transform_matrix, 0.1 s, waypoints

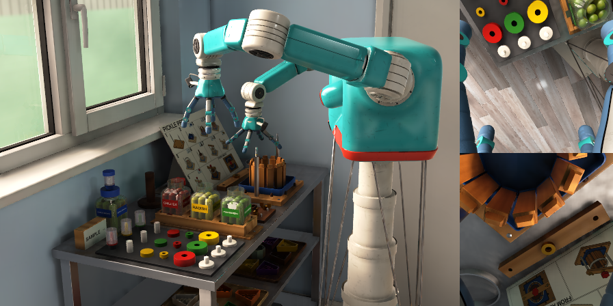R 367 -427 152, 0 0 -100, 95 -31 0, 126, tips 0 -100 104, 102 0 102, 0 102 102, -102 0 103. L 479 104 369, 0 0 -100, 0 -100 0, 126, tips 0 73 123, 73 0 123, 0 -73 123, -73 0 123. Base. Camera 346 1711 732, 5 -96 -27, -100 -5 -1
right matrix: 0.308 0.952 0.003 0.367 0.952 -0.308 0.004 -0.427 0.005 0.002 -1.000 0.152; gripper: 0.126; thumb: 0.000 -0.100 0.104; index: 0.102 0.000 0.102; middle: 0.000 0.102 0.102; ring: -0.102 0.000 0.103
left matrix: 1.000 0.000 -0.002 0.479 0.000 -1.000 0.000 0.104 -0.002 0.000 -1.000 0.369; gripper: 0.126; thumb: 0.000 0.073 0.123; index: 0.073 0.000 0.123; middle: 0.000 -0.073 0.123; ring: -0.073 0.000 0.123
base: 0.000 0.000 0.000

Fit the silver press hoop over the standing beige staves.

right matrix: 0.312 0.950 0.004 0.365 0.950 -0.312 0.004 -0.430 0.005 0.002 -1.000 0.167; thumb: 0.000 -0.095 0.108; index: 0.097 0.000 0.107; middle: 0.000 0.097 0.107; ring: -0.098 0.000 0.106
left matrix: 1.000 0.000 -0.001 0.479 0.000 -1.000 0.000 0.105 -0.001 0.000 -1.000 0.369
base: 0.000 0.000 -0.001
